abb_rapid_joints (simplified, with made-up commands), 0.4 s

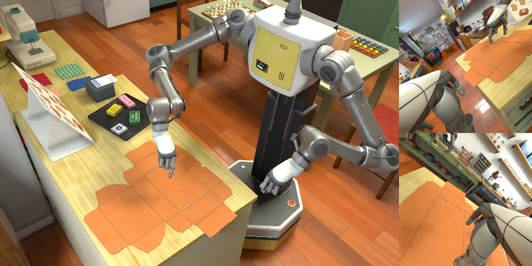R joints 58 39 -64 99 64 -52 -6, 672 -34 85, 13 -4 -99, 31 95 0, 54, tips 11 3 134, 16 99 135, 7 47 81, -11 43 71. L joints -4 50 -8 142 36 -77 33, 465 324 111, 4 -8 -100, -98 21 -5, 29, tips 14 -18 123, 17 -81 124, 7 -47 80, -11 -43 72. Torso joints 789. Camera 1231 710 1096, -52 -53 -67, -74 68 4
T_ROB_R: MoveAbsJ [58.1,39.1,-63.8,98.8,64.3,-52.2,-5.9], v10, fine, tool0;
T_ROB_R: g_MoveTo 54.1;
T_ROB_R: Set_thumb [10.8,2.8,133.6];
T_ROB_R: Set_index [15.7,99.3,135.1];
T_ROB_R: Set_middle [6.6,46.9,80.5];
T_ROB_R: Set_ring [-10.7,43.3,71.4];
T_ROB_L: MoveAbsJ [-4.1,49.9,-8.4,142.3,36.1,-77.2,32.5], v10, fine, tool0;
T_ROB_L: g_MoveTo 29.3;
T_ROB_L: Set_thumb [14.4,-18.4,122.7];
T_ROB_L: Set_index [16.6,-80.9,123.7];
T_ROB_L: Set_middle [6.6,-46.9,80.4];
T_ROB_L: Set_ring [-11.0,-43.3,71.6];
Set_torso [788.8];

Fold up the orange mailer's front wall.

T_ROB_R: MoveAbsJ [57.5,38.4,-64.5,97.7,63.3,-51.7,-6.3], v40, fine, tool0;
T_ROB_R: g_MoveTo 53.9;
T_ROB_R: Set_thumb [10.5,2.3,133.8];
T_ROB_R: Set_index [15.5,98.9,135.2];
T_ROB_R: Set_middle [6.6,46.9,80.6];
T_ROB_R: Set_ring [-10.0,43.3,71.5];
T_ROB_L: MoveAbsJ [2.2,41.4,-21.8,140.2,25.9,-77.5,33.3], v300, fine, tool0;
T_ROB_L: g_MoveTo 21.9;
T_ROB_L: Set_thumb [14.6,-24.3,122.2];
T_ROB_L: Set_index [17.6,-73.5,121.7];
T_ROB_L: Set_middle [6.6,-46.9,77.4];
T_ROB_L: Set_ring [-11.0,-43.3,68.6];
